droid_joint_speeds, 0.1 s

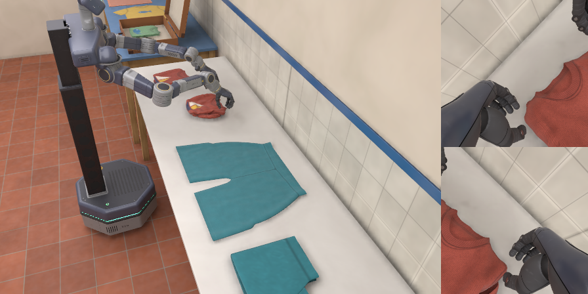R joints 44 79 -91 65 67 -50 22, 661 -276 70, -1 0 -100, 100 9 -1, 29, tips 15 24 124, 21 68 125, 4 69 125, -13 70 122, -28 72 109. L joints -1 73 -74 47 46 -60 37, 669 -44 70, -2 1 -100, -97 25 2, 30, tips 16 -25 124, 21 -69 125, 4 -69 125, -13 -70 121, -28 -72 109. Torso joints 541. Base. Camera -67 -1987 1226, 30 73 -62, 93 -37 1

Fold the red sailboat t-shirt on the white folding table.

[-0.15, -0.04, 0.02, -0.22, 0.08, -0.04, -0.16, 0.69, 0.000, 0.000, 0.000, 0.000, 0.000, 0.000, 0.000, 0.000, 0.000, 0.000, 0.000, 0.000, 0.000, 0.000, 0.000, -0.20, 0.01, 0.06, -0.37, 0.05, 0.06, -0.01, 0.69, 0.000, 0.000, 0.000, 0.000, 0.000, 0.000, 0.000, 0.000, 0.000, 0.000, 0.000, 0.000, 0.000, 0.000, 0.000, 0.000, 0.000, 0.000, 0.00]
